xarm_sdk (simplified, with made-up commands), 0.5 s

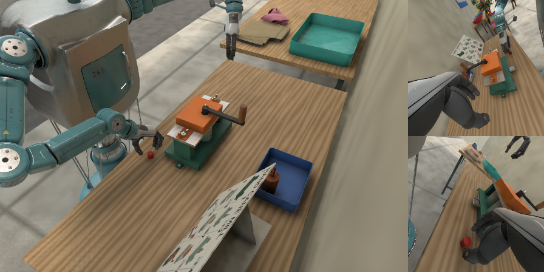R 341 -79 47, 0 0 -100, 42 91 0, 43, tips 15 18 124, 24 75 125, 6 76 125. L 439 361 263, 0 0 -100, -50 86 0, 44, tips 16 -17 124, 21 -76 126, 4 -76 125. Base. Camera 861 -609 797, -35 63 -69, 87 49 1
right.set_servo_cartesian([341.1, -78.8, 46.7, 179.9, 0.1, 155.4])
right.set_gripper_position(381)
right.move_thumb(15.4, 17.7, 124.2)
right.move_index(23.5, 75.5, 125.1)
right.move_middle(6.3, 76.1, 124.9)
left.set_servo_cartesian([438.7, 360.7, 262.6, -179.8, -0.2, -149.8])
left.set_gripper_position(389)
left.move_thumb(15.5, -17.2, 124.0)
left.move_index(21.1, -75.9, 125.5)
left.move_middle(4.1, -76.3, 125.2)
base.move(0.0, 0.0, 0.0)

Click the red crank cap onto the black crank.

right.set_servo_cartesian([344.5, -74.7, 18.3, 179.9, 0.2, 155.4])
right.set_gripper_position(273)
right.move_thumb(15.0, 20.9, 124.0)
right.move_index(23.6, 72.7, 124.9)
right.move_middle(6.2, 73.0, 124.9)
left.set_servo_cartesian([438.8, 360.8, 262.4, -179.8, -0.2, -149.8])
left.set_gripper_position(390)
left.move_thumb(15.4, -17.2, 124.0)
left.move_index(20.4, -76.1, 125.0)
left.move_middle(4.1, -76.4, 125.2)
base.move(-0.1, 0.0, 0.0)
